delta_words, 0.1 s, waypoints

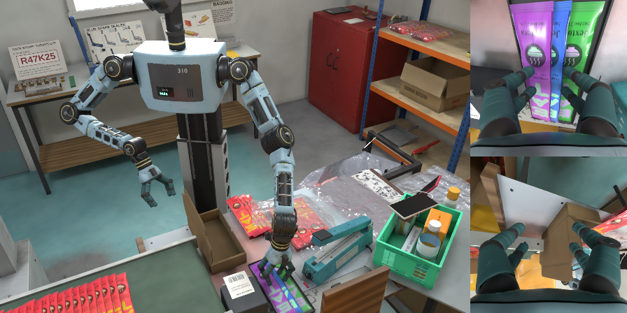R -327 962 1164, 41 82 -40, 71 0 71, 70, tips 19 -43 131, 19 43 131, -19 43 131, -19 -43 131. L 85 1081 873, -12 99 -11, 91 15 38, 41, tips 19 29 131, 19 -28 131, -19 -28 131, -19 28 131. Base. Camera 1114, -3 56 83, 100 5 0

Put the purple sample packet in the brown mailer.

R right 0 close 1t500500500i500501500m500501500r500499500 L left 9 up 10 near 3 tipaway 0 open 1t500500500i500500500m500500500r500500500
